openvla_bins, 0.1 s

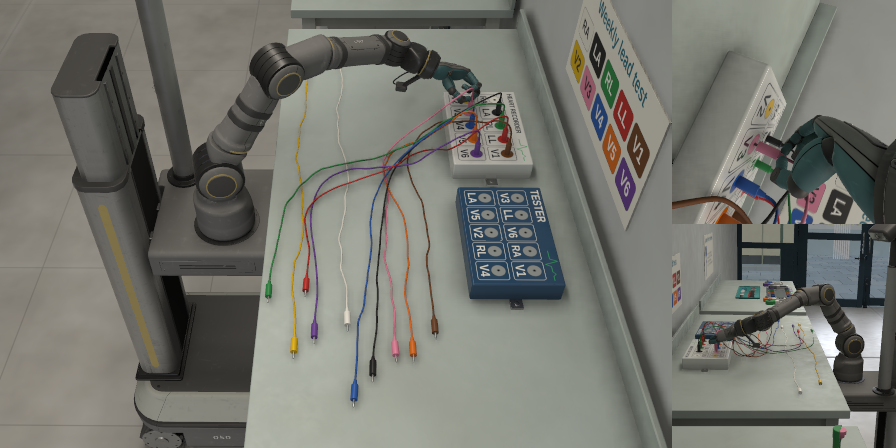R 310 -277 1631, 54 83 -13, 79 -46 40, 0, tips 14 32 89, 16 48 90, 5 37 61. Base. Camera 1917, -1 -69 -72

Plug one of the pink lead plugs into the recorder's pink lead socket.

128 129 129 128 128 128 0 128 128 128 128 128 128 128 128 128 128 128 128
